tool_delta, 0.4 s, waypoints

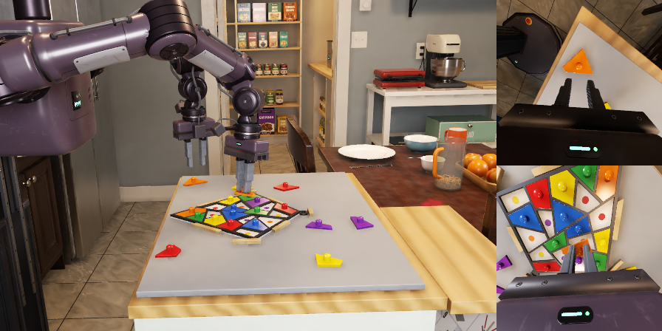R -19 372 1090, -8 99 -9, -68 1 73, 13. L -157 362 1287, -1 100 0, 88 1 47, 27. Base. Camera 443, -1 28 96, 100 2 0

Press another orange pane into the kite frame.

R500508503498500511487 L506498502500500496500 B500500500
